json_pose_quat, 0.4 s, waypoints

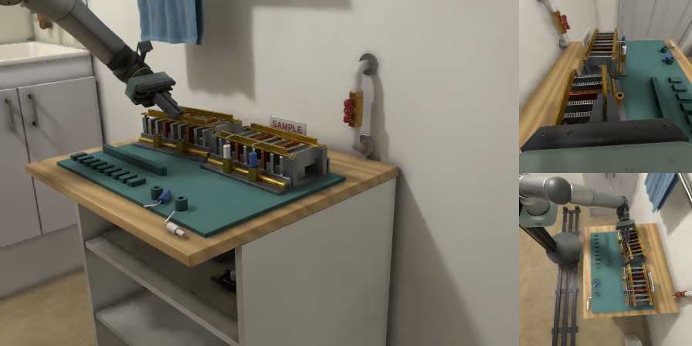R 637 -282 99, 16 -84 -52, -98 -19 0, 4. Base. Camera -59 -1367 400, 62 71 -34, 75 -66 -2
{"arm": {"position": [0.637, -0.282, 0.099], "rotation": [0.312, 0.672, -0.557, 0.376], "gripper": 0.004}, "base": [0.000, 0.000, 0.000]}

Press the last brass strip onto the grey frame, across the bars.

{"arm": {"position": [0.637, -0.282, 0.105], "rotation": [0.309, 0.672, -0.562, 0.371], "gripper": 0.000}}
